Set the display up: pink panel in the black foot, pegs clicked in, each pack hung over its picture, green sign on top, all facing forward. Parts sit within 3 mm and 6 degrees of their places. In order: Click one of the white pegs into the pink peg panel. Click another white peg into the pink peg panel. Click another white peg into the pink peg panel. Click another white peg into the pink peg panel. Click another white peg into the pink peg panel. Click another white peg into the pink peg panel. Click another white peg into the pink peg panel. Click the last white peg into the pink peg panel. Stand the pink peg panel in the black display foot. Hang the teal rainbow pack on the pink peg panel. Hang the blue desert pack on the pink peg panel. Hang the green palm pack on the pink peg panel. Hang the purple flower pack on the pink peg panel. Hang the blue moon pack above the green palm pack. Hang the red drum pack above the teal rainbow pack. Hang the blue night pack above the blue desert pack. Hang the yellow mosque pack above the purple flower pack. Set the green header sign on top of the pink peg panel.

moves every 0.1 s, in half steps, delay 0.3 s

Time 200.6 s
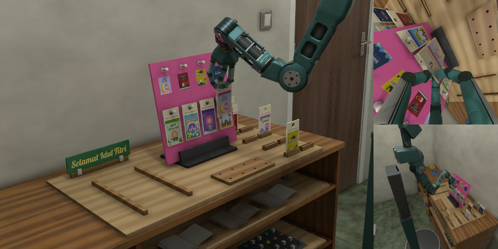C518 R522596664481595525467518407002t500491652i509505648m492505653e580580611

R413456456
R413456456502500502500
R411456456
R409460466498498498500
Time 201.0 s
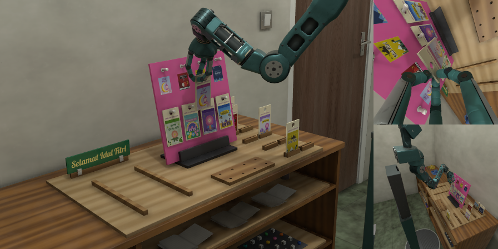C518 R502587655480594526467519407002t500491652i509505648m492505653e564572609

R414468482494498494500
R438484504490500490500
R464498517486500490500
R486502516490500494500
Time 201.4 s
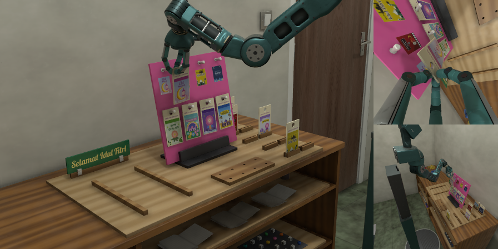C518 R485579647480594527467519407002t500491652i509505648m492505653e549558606

hold
hold
hold
R498504502496500504500
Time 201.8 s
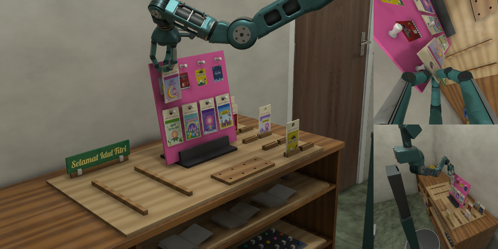C518 R476577649487597519468514406002t500491652i509505648m492505653e540545609

R494506510492500508500
R492506514492500506500
R492504514494502500500
R490502512496500498500
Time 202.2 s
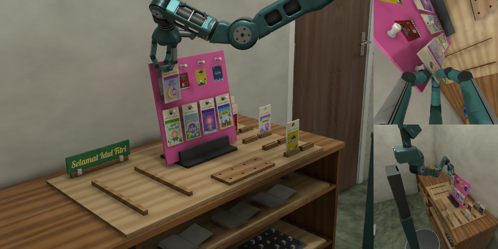C518 R476577649485597518468513406002t500491652i509505648m492505653e540545610

R488502512496500498500
R488504510498500498500
R492504510498500498500
R496502506
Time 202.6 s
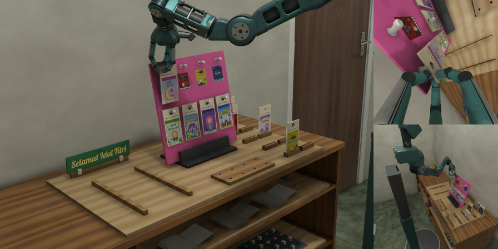C518 R474578652484598513468508406002t500491652i509505648m492505653e539543613

hold
R500500500
hold
Rt500501501i502501498m501499499
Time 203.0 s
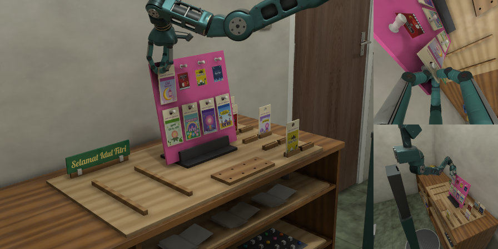C518 R472579654485598512468507406002t500491652i509505648m492505653e538540614

Rt500502501i508505499m501499498
Rt500503502i508505499m502499498
Rt500503500i508505498
Rt500500499i510506500
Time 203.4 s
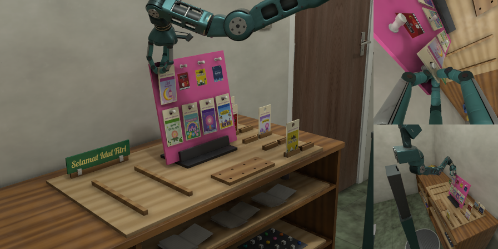C518 R472579654485598512468507406004t500491653i511506647m492505653e538539614

Ri508505504m501500500
Ri504502504
Ri500500503
Ri499500503
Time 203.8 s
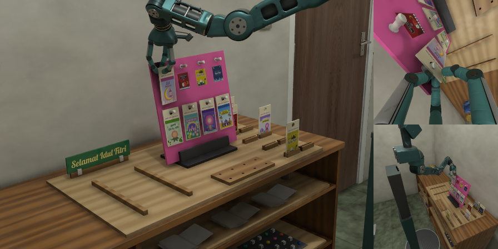C518 R472579654485598512468507406011t500492653i521512646m492504652e538539614

hold
hold
hold
R500494500506502502500
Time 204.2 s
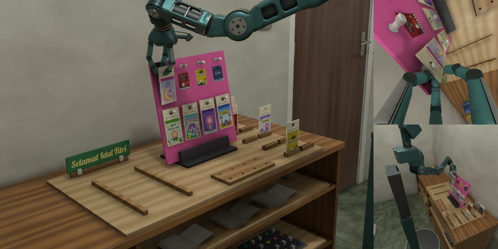C518 R472579654485598512468507406013t500491653i524514651m492504653e538540614

R500488500512502506500
R500484500516502510500
R500482500518502510500
R502474496518502512500
R508472492514502512500
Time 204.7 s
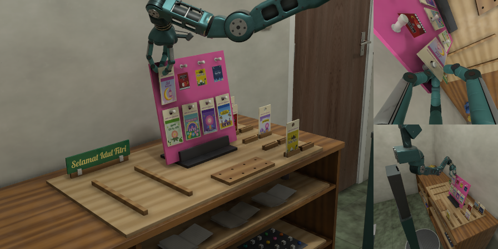C518 R472578654484598515467509406013t500491653i524514652m492504653e538541613

R526482483508500508500
R541498475
R544520481
R536538495
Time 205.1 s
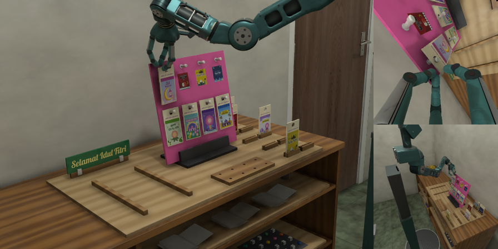C518 R473573653476593528464519408013t500491653i524514652m492504653e541547609

R522552507498502498500
R508554516498500496500
R493540522
R483524524
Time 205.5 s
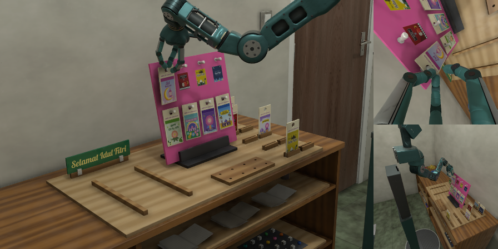C518 R481576650474592529465519408013t500491653i524514652m492504653e547557607

R481510521
R486504514
R492500508
R502500500
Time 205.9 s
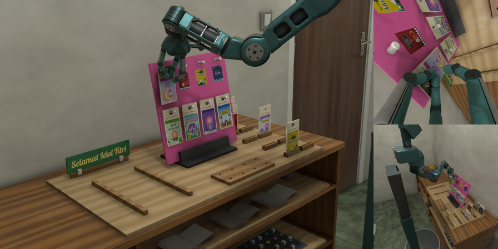C518 R480585654476593529465519408013t500491653i524514652m492504653e549558609

R527494477
R555492461
R576504486496500502500
R587518526494500502500
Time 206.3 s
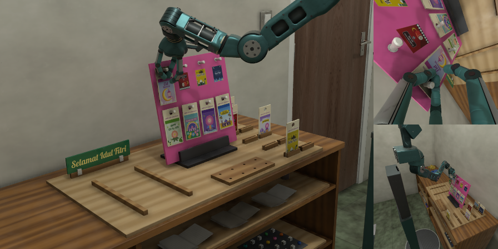C518 R479585656476593529465519408013t500491653i524514652m492504653e548556610

R589526554494500502500
R586530566494500500500
R582532568494500500500
R580532564494500502500
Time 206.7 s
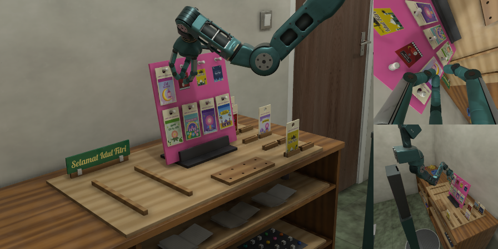C518 R490585652475593527465517408013t500491653i524514652m492504653e558567609

R582530562496500502500
R584530562496500502500
R584530564494500502500
R582532564494500502500
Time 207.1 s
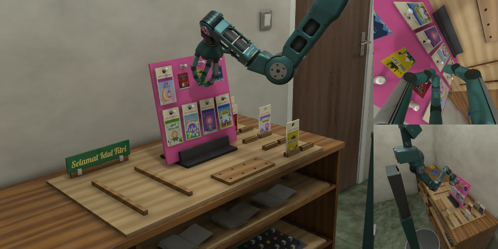C518 R511593667473594522465512407013t500491653i524514652m492504653e571575614

R582532564496498502500
R582530564496498502500
R582530564494500502500
R582532564494500500500
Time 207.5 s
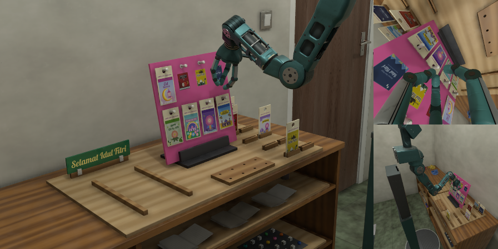C518 R529599680471594518465507407013t500491653i524514652m492504653e584580618

R578532566496500500500
R570534570496500502500
R540540579494500504500
R504544584492500502500
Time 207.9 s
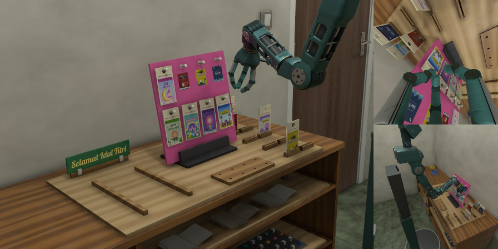C518 R546606694470594514466503406013t500491653i524514652m492504653e593581622

R464544579494500502500
R434540568496500502500
R417538556496500502500
R417538546496500502500
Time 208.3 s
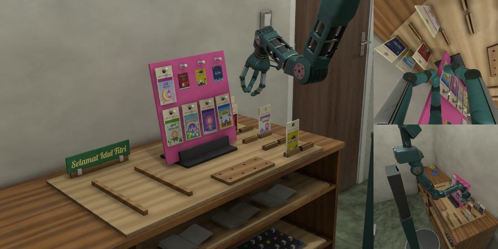C518 R555614710468594509466497406013t500491653i524514652m492504653e595578631

R437538522
R458536501
R478524493
hold
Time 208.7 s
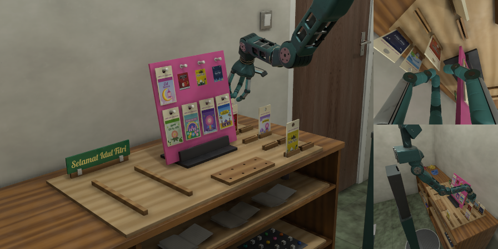C518 R541623723466594504467492406013t500491653i524514652m492504653e586567645

hold
hold
hold
hold
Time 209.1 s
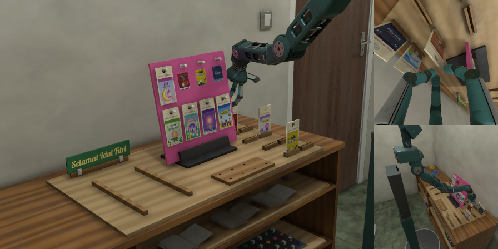C518 R535628723466594505467493406013t500491653i524514652m492504653e582563647

R498500500
hold
hold
hold
R496514498
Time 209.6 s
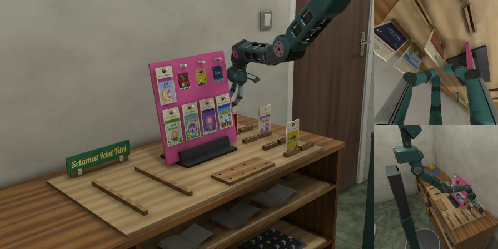C518 R535628723466594505467493406013t500491653i524514652m492504653e582564647

R494528494500502500500
R498534492
R502528494
R504516496
hold
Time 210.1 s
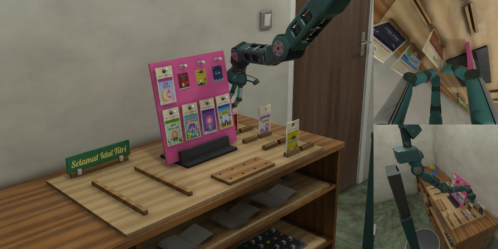C518 R534631722466594505466493406013t500491653i524514652m492504653e582563647

hold
R500500500
Ri491495500
Ri485491495
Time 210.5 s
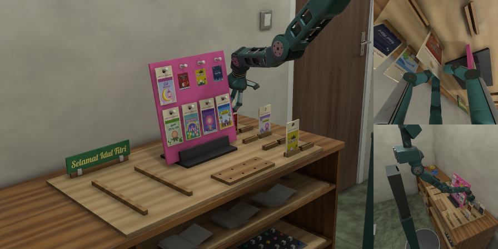C518 R535635721466594505466493406013t500491653i524514652m492504653e582563647

Ri485491494
Ri485491493
Ri486492493
Ri485492491
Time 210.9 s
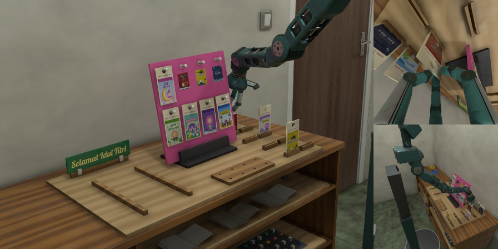C518 R535635721466594505466493406008t500491653i517510652m492504653e582563647

Rt500502499i485491490m502499500
Rt500503498m503498499
Rm504497498
Rt500504497m505497497
Rt500505497m506497496
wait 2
R510466508
R522430513
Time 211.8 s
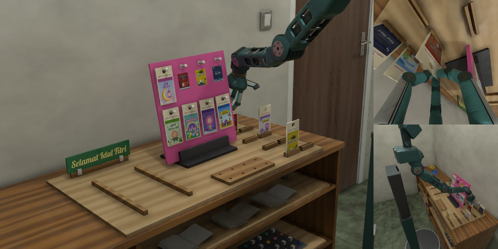C518 R535635721466594505466493406003t500491652i509505649m492505653e582563647

R534410503
R540412481500500500500
R541418455
R540428435502500500500
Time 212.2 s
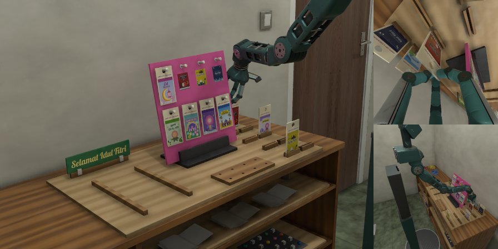C518 R538625723466594506466493406002t500491652i509505649m492505652e583565646

R538434425502500502500
R530434421
R510436420500498500500
R488440418502498500500
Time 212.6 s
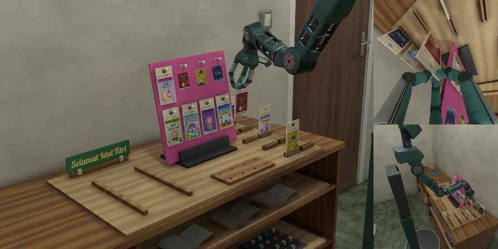C518 R546609713465594508466495406002t500491652i509505649m492505652e589573638

R460450423
R438458428500498502500
R422464434
R418468438502500500500
